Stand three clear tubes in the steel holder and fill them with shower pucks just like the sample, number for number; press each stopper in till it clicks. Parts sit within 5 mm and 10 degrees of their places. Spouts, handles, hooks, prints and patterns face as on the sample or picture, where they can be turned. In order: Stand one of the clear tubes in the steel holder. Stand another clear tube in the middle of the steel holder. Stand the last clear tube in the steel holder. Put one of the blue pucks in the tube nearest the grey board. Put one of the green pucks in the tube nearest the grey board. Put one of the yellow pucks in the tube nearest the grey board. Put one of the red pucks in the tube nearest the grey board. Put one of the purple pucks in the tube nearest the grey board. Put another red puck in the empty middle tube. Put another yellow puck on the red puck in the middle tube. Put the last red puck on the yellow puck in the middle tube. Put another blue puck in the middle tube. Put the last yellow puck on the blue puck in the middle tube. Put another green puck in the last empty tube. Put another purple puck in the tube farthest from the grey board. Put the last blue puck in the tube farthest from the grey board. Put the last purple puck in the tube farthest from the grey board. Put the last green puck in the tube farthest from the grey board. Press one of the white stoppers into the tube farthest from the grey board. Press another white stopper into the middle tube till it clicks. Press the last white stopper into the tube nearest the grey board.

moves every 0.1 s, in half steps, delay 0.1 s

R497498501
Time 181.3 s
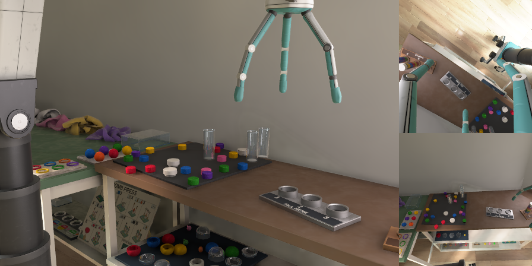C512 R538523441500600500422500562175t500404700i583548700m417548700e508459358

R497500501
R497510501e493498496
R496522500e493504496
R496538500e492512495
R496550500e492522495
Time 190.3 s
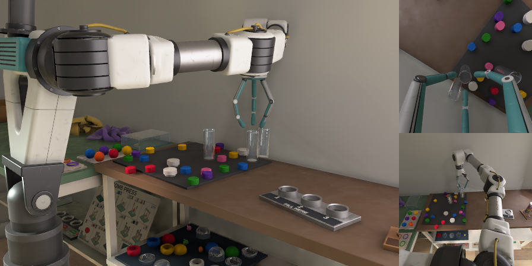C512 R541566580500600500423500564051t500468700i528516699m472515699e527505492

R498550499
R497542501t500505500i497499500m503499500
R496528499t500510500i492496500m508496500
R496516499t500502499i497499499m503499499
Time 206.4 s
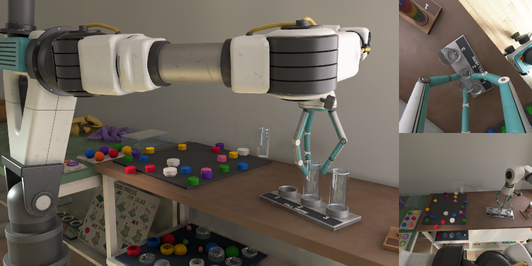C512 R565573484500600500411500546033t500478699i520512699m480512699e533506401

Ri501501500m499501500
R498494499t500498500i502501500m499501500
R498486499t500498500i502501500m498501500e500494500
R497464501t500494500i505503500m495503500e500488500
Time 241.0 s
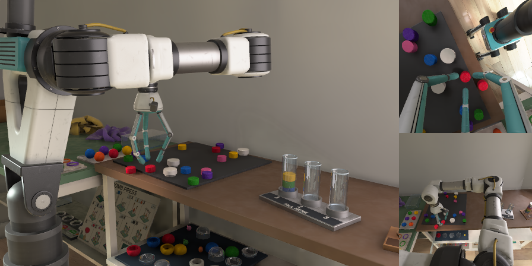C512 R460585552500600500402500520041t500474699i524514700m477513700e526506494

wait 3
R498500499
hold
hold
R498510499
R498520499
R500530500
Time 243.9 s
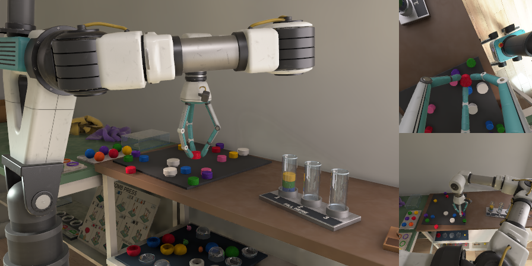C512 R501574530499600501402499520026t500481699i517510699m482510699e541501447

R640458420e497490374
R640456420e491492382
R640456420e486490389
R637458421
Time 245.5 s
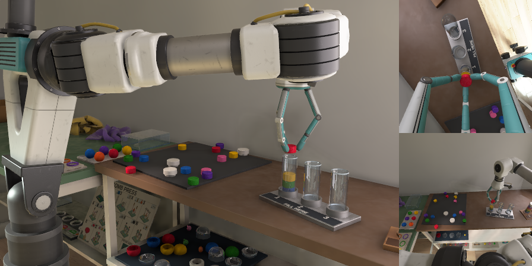C512 R554563499500600500402500520026t500482699i518510699m483510699e537501413

R497508501
R497512501
R497516501
R497514501t500502500i496498499m504498499
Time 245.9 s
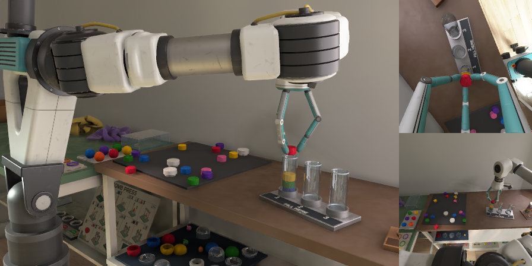C512 R554564499500600500402500520026t500482699i518510700m483510699e537501413

R497510501t500499500i500500501m500500501
R497504501i501501500m499501500
Rt500499500i501501500m499501500
R498496499t500498500i502501499m498501499
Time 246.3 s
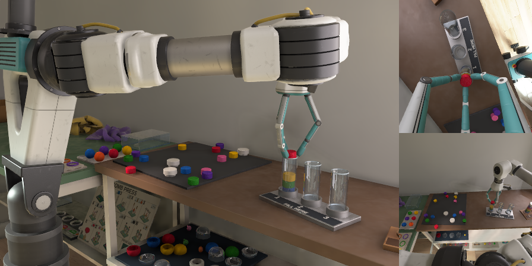C512 R555566500500600500402500520029t500480699i519511701m481511700e537502413

R496490499t500497500i502501500m498501500
R494482509t500491500i507504500m493504500
R488472523i506503500m495503500
R478472554m496502500
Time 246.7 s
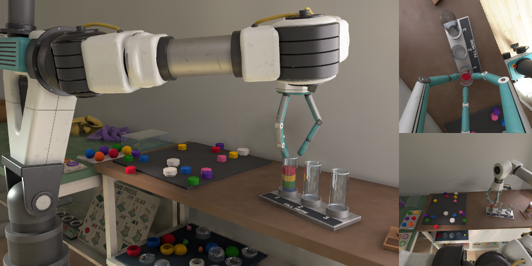C512 R554565499500600500402500520037t500476699i522513700m478513699e537502413

R466484590501500498500e517484576
R455500622501502496500
R448514647504504495500
R443522658507506494500
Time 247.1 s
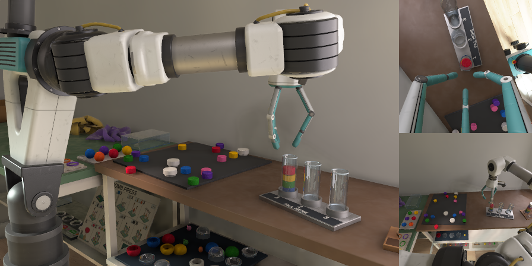C512 R551563511500600500402500520046t500471699i526515700m475515699e540499424

R439526663507506494500
R439528663507506494500
R438526665507506494500e487504646
R439528663507506494500
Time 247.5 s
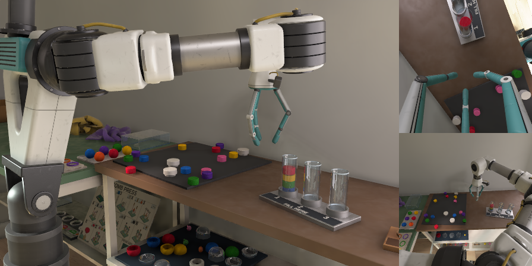C512 R541568541504600503403503524046t500471699i526515700m475515699e540500453

R439528663507506494500
R439528663507506492500
R439528663507504492500
R439528663507506492500
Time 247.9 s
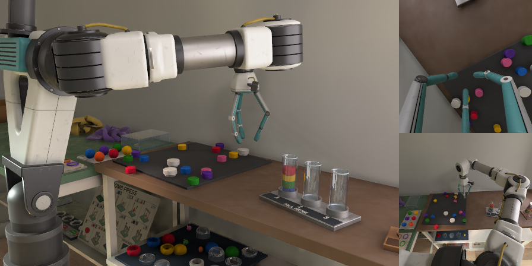C512 R532573568507600506404505527046t500471699i526515700m475515699e534501478

R439528663507506494500
R439528663507506492500
R439528663507504492500
R442528656507504494500
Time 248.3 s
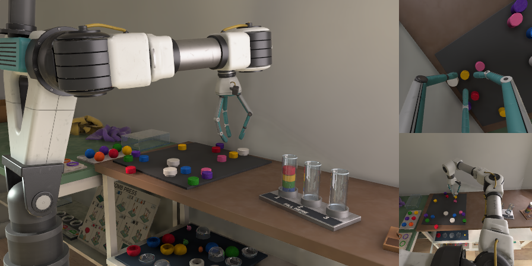C512 R522577595510599508405508530046t500471699i526515700m475515699e519504503

R449530643506504496500
R458532615
R471532579
R483528543503500497500
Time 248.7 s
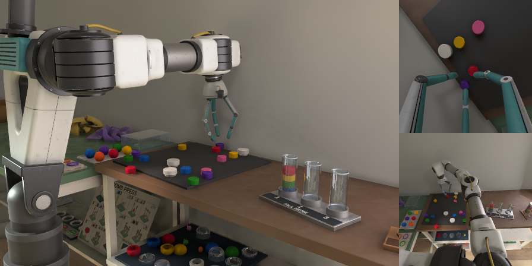C512 R515582616512599510406508532046t500471699i526515700m475515699e502507519

R495516517
hold
hold
hold
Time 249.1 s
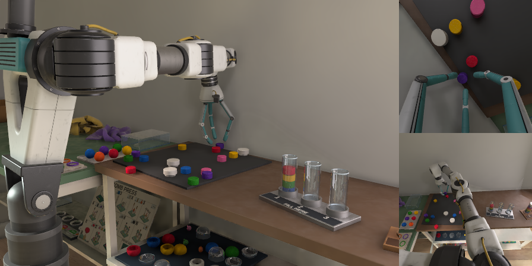C512 R514586622513599511406509532046t500471699i526515700m475515699e493510525

hold
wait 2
R497498497
hold
hold
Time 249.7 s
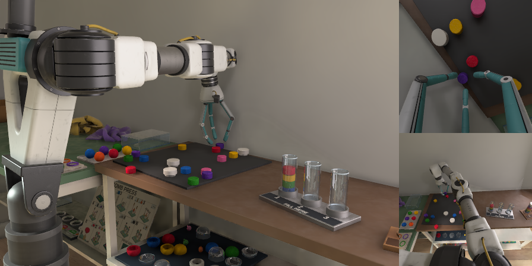C512 R514586622513598511406509532046t500471699i526515700m475515699e494510524

hold
R499508497
R499518497
R499526497
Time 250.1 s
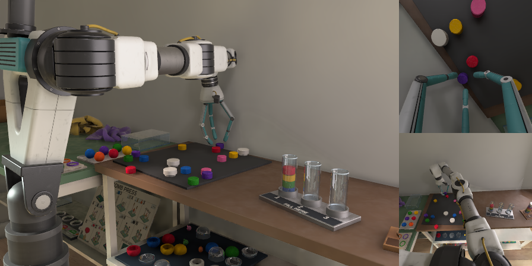C512 R514587622513598511406509532046t500471699i526515700m475515699e494510524

R498528499t500502500i497498499m502499500
R498520499t500504500i495497499m504498500
R498512499t500504500i495497500
Rt500504500i496498500m504498500
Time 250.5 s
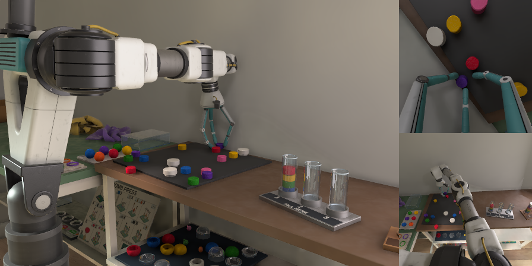C512 R514591622513598511406509532038t500474699i522512699m478513699e493513525

Rt500501500i500501500m500499500
Rt500504499i495497498m506496498
Rt500506499i493496498m508495498
hold
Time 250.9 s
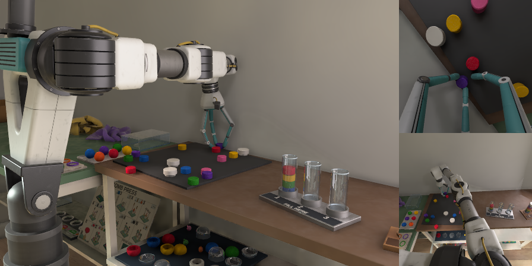C512 R514591622513598511406509532032t500477699i518511698m481512699e493513525

Rm505495499
R497492497t500505499
R498482495m503494499
R499462487
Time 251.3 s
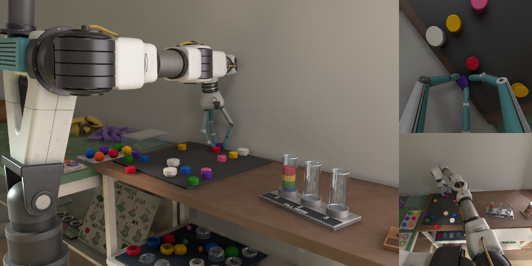C512 R514591622513598511406509532027t500478699i514508697m482513699e493513525

R501442470
R512428438
R523428404m504493498
R534438371
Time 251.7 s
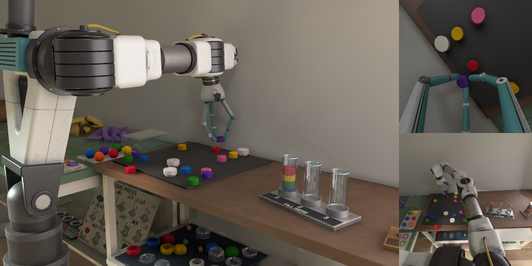C512 R515583616514598511406509532027t500478699i514508697m482512699e501508520

R541452353
R545460344499500502500
R546466342
R546466342
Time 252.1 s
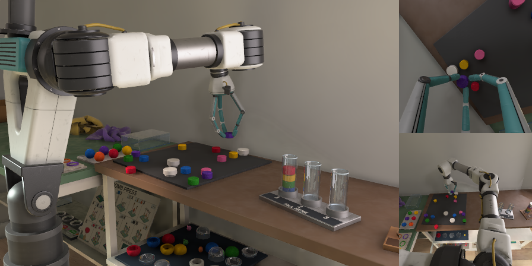C512 R522575593514598512406509532027t500478699i514508697m481512699e522502499

R543468343e570480351
R543468343
R545468344
R545468344
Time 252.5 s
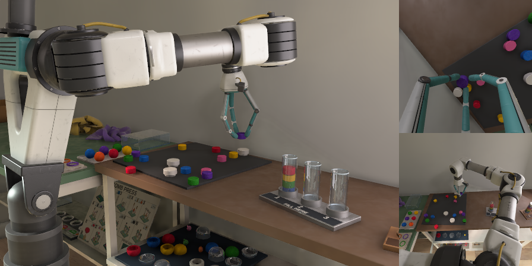C512 R530570568513598512406509532027t500478699i514508697m481512699e535498474

R547468344
R545466344
R545466344
R545466344
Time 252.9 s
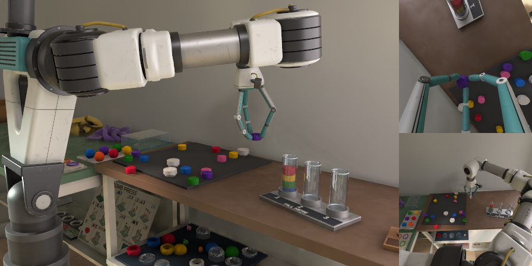C512 R539564539513598512406509532027t500478699i514508697m481512699e541497442

R545468344m503492498e485498343
R544468345
R543472349
R538482367
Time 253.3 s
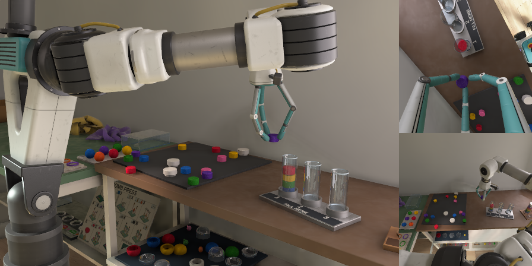C512 R546560516513598512406509532028t500478699i514508697m480511699e539497422

R532496388
R522514425m506494498
R511524455
R503522482
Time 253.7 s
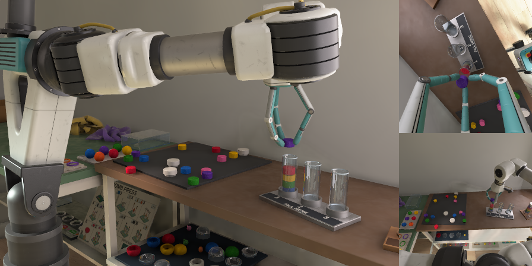C512 R552560499513598512406508532028t500478699i514508697m480511699e534500404

hold
hold
hold
hold
hold
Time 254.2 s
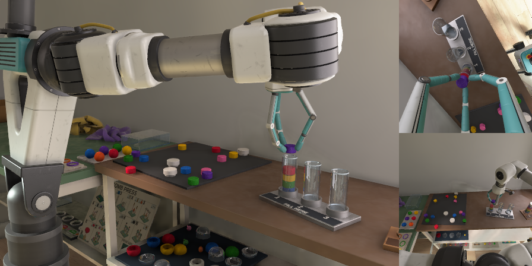C512 R552562497513599511406509532028t500478699i514508697m480511699e533501401

hold
hold
R497496503
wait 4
R498504499
R498512499
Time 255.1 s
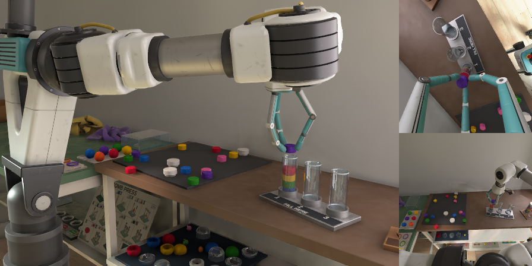C512 R552562498513599511406509532028t500478699i514508697m480511699e533501402

R496518499
R496518499t500503499m504495498
R496514499t500501500m502498500
R498508499t500499500i501500500m499500500
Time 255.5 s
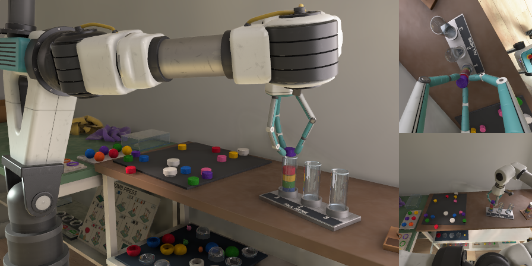C512 R552565497513599511406508532028t500477699i514508697m480511699e533502401

Rt500499500i501501500m498501500
Rt500498500i502501500m498501500
R497498501t500498500i503502500m498501500
Rt500495500i507504501m496502500
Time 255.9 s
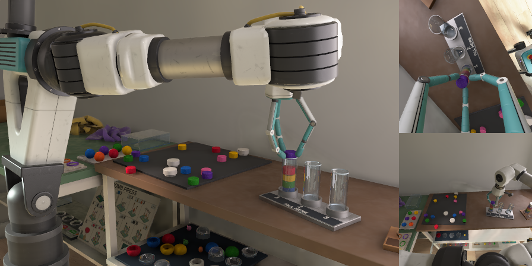C512 R552566497513599511406508532032t500475699i515509697m478513700e533502401

R497494501i508505501
R495488502i507504501
R483476506
R466470515i503501501
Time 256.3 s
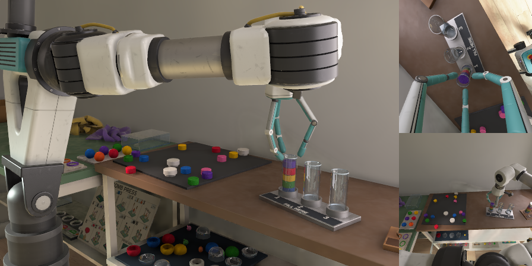C512 R552566497513599511406508532044t500471699i523513698m474514700e533502401

R435476532500498500500
R407492549t500502500i499499501m502499500e515482543
R382508565497494503500t500504499i496498499m505497499e524486570
R364520575494492504500t500502500i498499500m502499500e529484589
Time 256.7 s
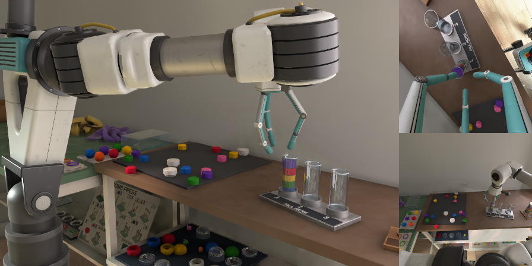C512 R544563501513598512406509532045t500471699i525514699m475514700e534500405

R354526580493490506500
R351530582493488506500
R349530582495488507500
R350530580495488507500
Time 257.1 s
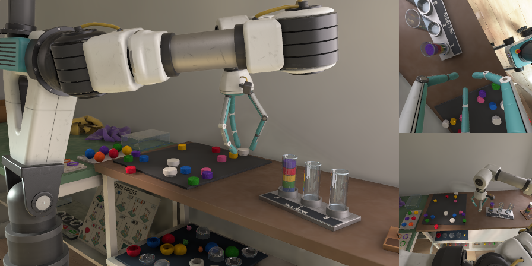C512 R522567514510599509404508527041t500473699i523513699m477513699e539498423

R351530581495488507500e503500650
R351530581495488507500
R351530583495488507500
R350532580495490507500
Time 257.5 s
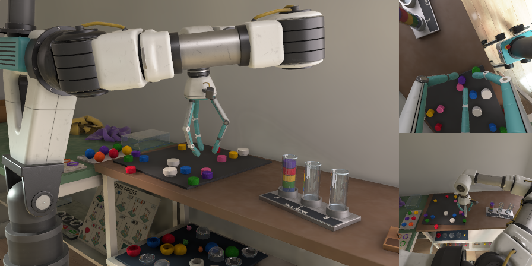C512 R495573529506600506402505519041t500473699i523513699m477513699e540498455

R351530581494490504500
R351530581494490504500
R351530581496488505500e433518656
R354530580495488507500e428520643
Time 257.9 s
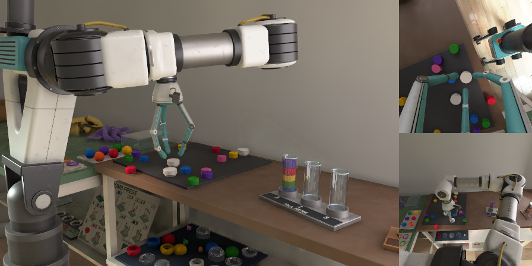C512 R474577540504600502401503514041t500473699i523513699m477513699e534500477

R363532572
R382532563499494504500
R413534545
R446532528
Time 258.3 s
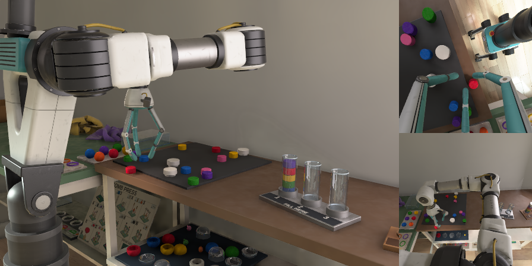C512 R450583553501600500400501508041t500473699i523513699m477513699e519504503

R473524513
hold
hold
hold
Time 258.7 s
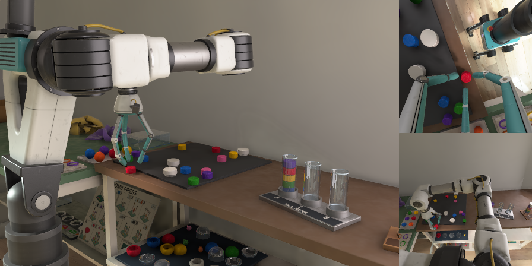C512 R445587556501600500400501508041t500473699i523513699m477513699e517506505

hold
hold
R496508499499500502500
R494518498
R496528499
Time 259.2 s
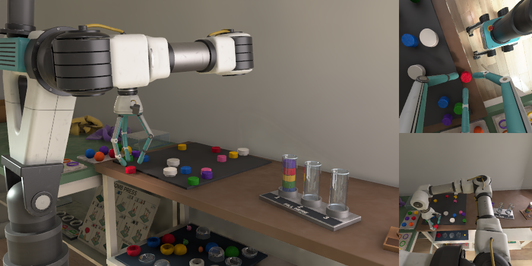C512 R445588556500600500400500508041t500473699i523513699m477513699e517507505

R496528499t500502500i498499500m502499500
R496522499t500508500i493496500m504498500
R497514501t500505500i496498500m504498500
R497506501t500505500i496498500m504498500
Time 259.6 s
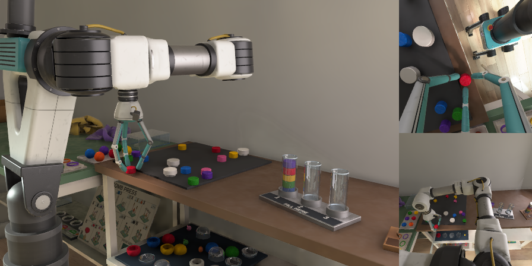C512 R444592555500600500400500508032t500478699i519511699m480512699e517509505

Rt500504500i496498500m504498500
Rm504498500
Rt500503499i496497499m505497499
R498492499t500504498i493496497m507496497
R501482498
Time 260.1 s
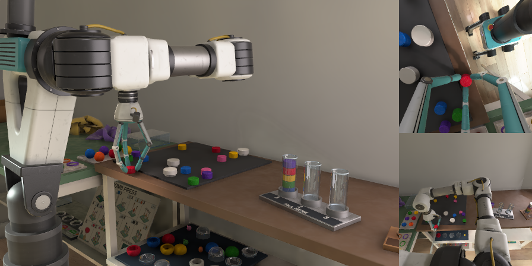C512 R444593556500600500400500508027t500481700i517510700m482510700e517509505

R517466490
R537454476i494497498
R574450456
R603452436
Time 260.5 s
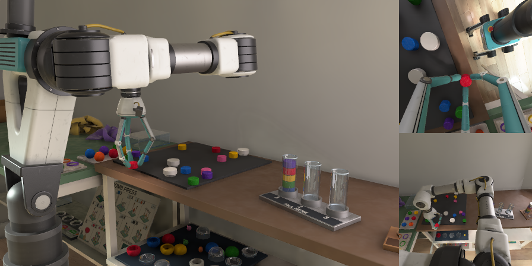C512 R448588554500600500400500508026t500481699i517510699m482510699e519507503

R625458423
R637460417
R640464414
R643464413e559484332
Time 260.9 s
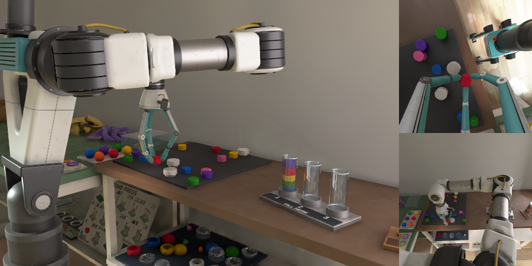C512 R468581541499600501400499508026t500481699i517510699m482510699e532503483

R643464413e543482332
R642464415
R640464414
R640464414
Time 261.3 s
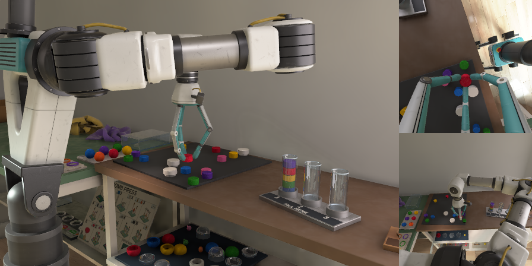C512 R495575525499600501400499508026t500481699i517510699m482510699e541500449

R643464413
R641464412e487498359
R641464412e481498370
R640462414e477498381
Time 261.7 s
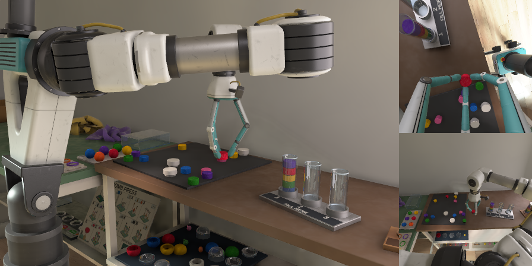C512 R516570513499600500400499508026t500481699i517510699m482510699e541501430

R642462415e474500397
R642462415e474502410
R642464415e475502423
R637466415e477504435
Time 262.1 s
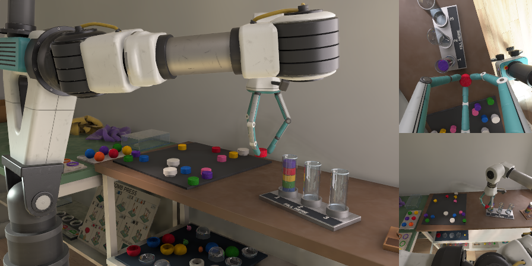C512 R539564499499600500400499508026t500481699i517510699m482510699e537500412

R625472423e481502451
R607480433
R575494452
R547508469
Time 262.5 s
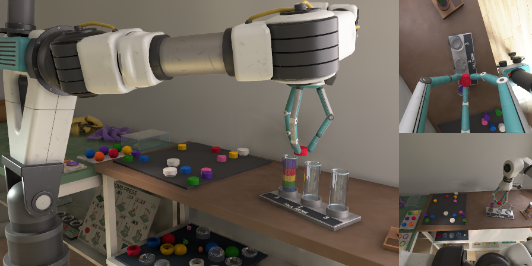C512 R560560487499600500400499508026t500481699i517510699m482510699e533500403

R523512486
R509506495499500497500
R500500500
hold
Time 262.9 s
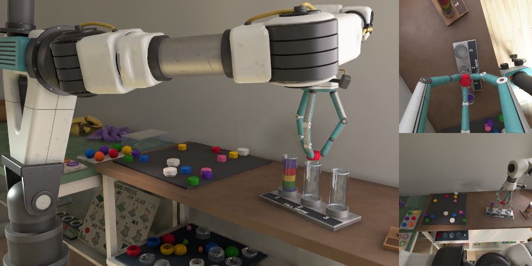C512 R565562484499600500400499508026t500481699i517510699m482510699e533501401

hold
R497504501
R497510501
R497518501
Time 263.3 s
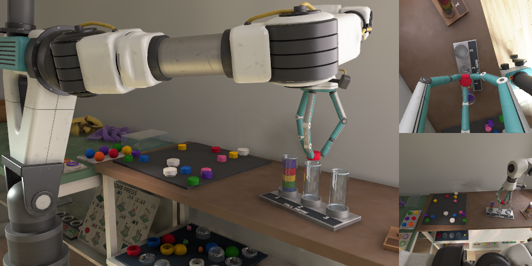C512 R565563484500600500400500508026t500481699i517510699m482510699e533501401

R497518501t500503499i495498498m504497499
R497514501t500501500i498499500m501499500
R496508500t500499500i501500500m499500500
Rt500499500i501501500m499501500
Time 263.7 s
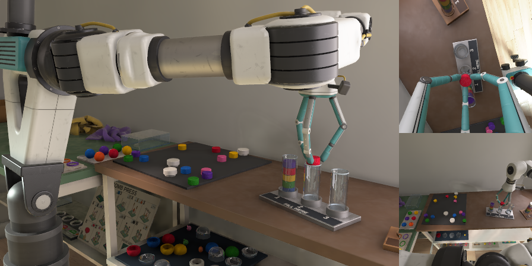C512 R565566484500600500400500508028t500480699i518510699m482510699e533502401

Rt500498500i502501500m499501500
R497494501t500497500i502501500m498501500
R497486501t500495500i504502500m496502500
R495470507t500495500i504502500
